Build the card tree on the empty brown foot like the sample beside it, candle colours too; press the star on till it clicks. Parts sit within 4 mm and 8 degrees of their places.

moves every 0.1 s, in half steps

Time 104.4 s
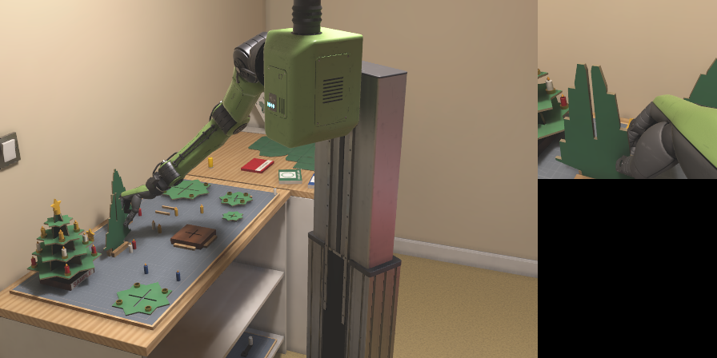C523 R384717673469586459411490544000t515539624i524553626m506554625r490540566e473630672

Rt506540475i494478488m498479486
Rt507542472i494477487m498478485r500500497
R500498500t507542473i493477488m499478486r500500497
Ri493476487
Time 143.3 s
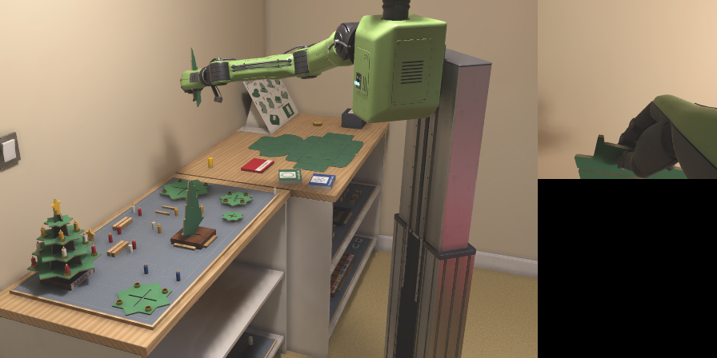C523 R435633763497546589400493500000t514542624i524553625m506555625r490543556e533601724

R474540405497462497500
R480538404497460497500
R486540404495460497500
R493542404495462497500
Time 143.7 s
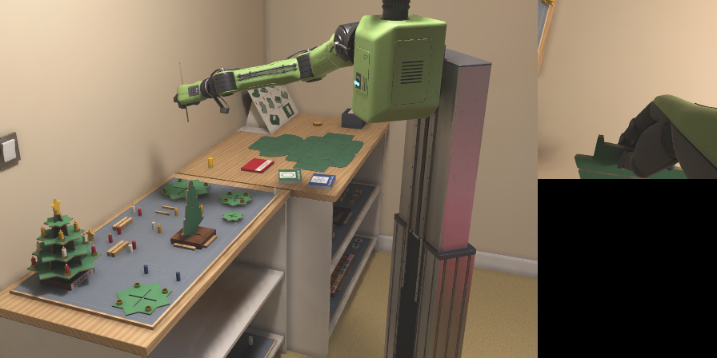C523 R430641743473548583404495472000t514542624i524553625m506555625r490543556e536604724

R500542406494462495500
R504542407495462497500
R509540410497460497500
R513540411497460497500
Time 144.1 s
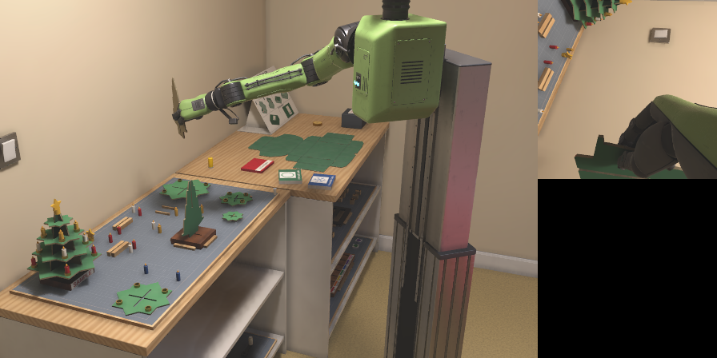C523 R430649723453551572415497447000t514542624i524553625m506555625r490543556e540607724

R518538413497462497500
R523536416495462497500
R528536419495460497500
R533534420496460499500
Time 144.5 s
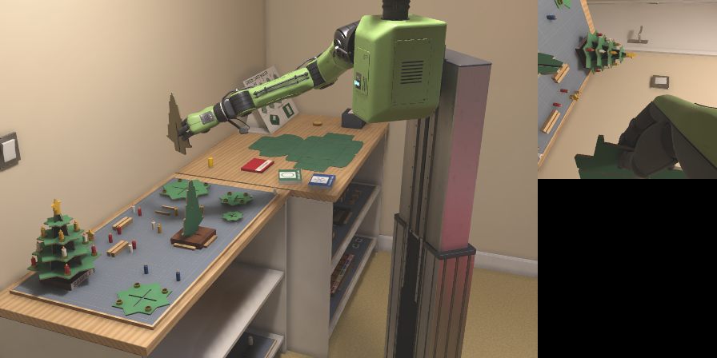C523 R434657705436554555433496426000t514542624i524553625m506555625r490543556e545609724

R537532420494462500500
R541528421494462500500
R546524424494462500500
R548520428492464502500
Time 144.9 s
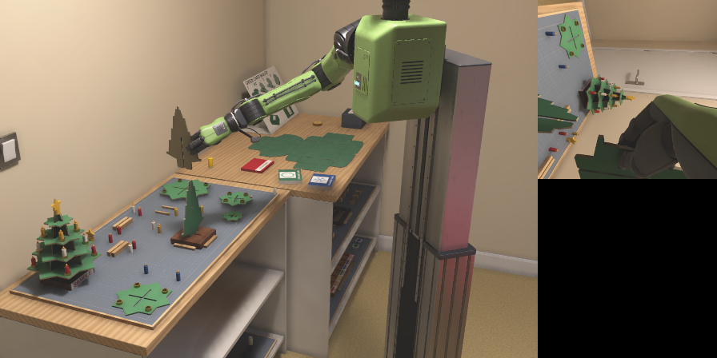C523 R442663688424555534455492411000t514542624i524553625m506555625r490543556e550611724

R543514440492470502500
R536510452494476502500
R526506467496484501500
R517504478498490501500i493473484
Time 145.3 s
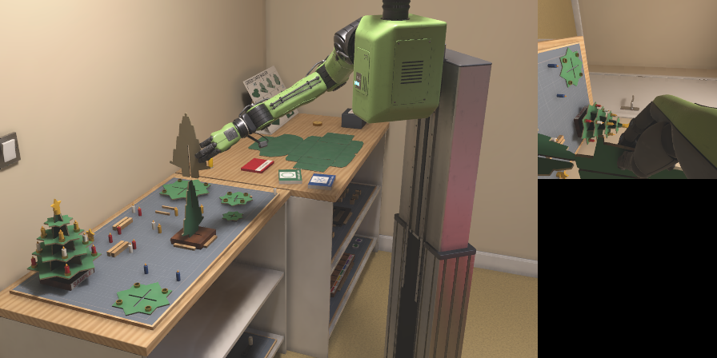C523 R449665679419555520469488406000t514542624i524553625m506555625r490543556e553611724

R508500491
R503500497
hold
R500500500498500501500
hold
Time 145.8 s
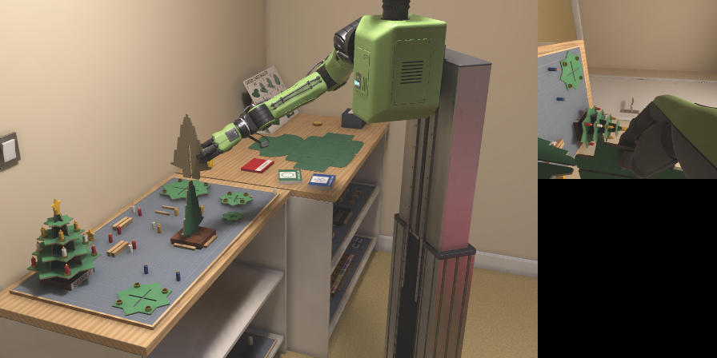C523 R449665678419555518470488405000t514542624i524553625m506555625r490543556e554611724

hold
R498500501
R496500499499502502500
R494500500
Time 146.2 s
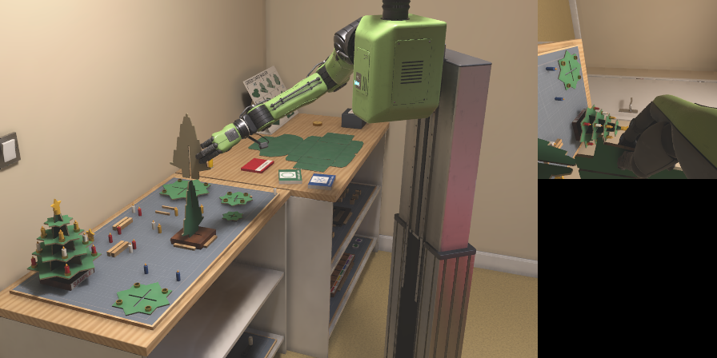C523 R449665678418555518470487406000t514542624i524553625m506555625r490543556e554612724

R494500500499502502500
hold
hold
hold
R501504498
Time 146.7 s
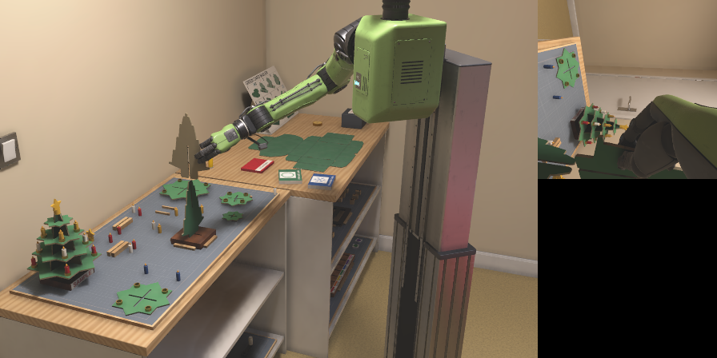C523 R448665678418554519469486406000t514542624i524553625m506555625r490543556e554613723

R501514498e500514500
R500522500e500522500
R498518501e500520500
hold
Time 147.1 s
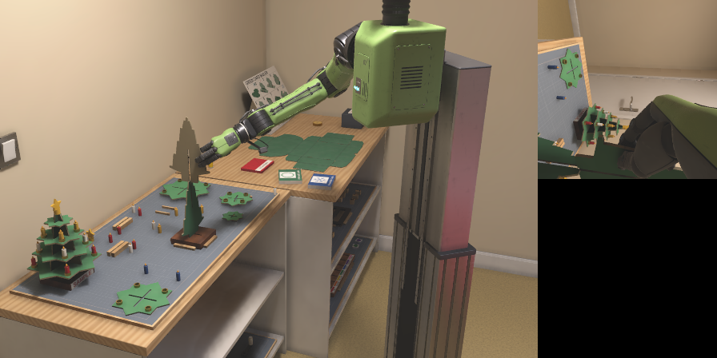C523 R448669678418554519469486406000t514542624i524553625m506555625r490543556e554617723

R499500498
hold
hold
hold
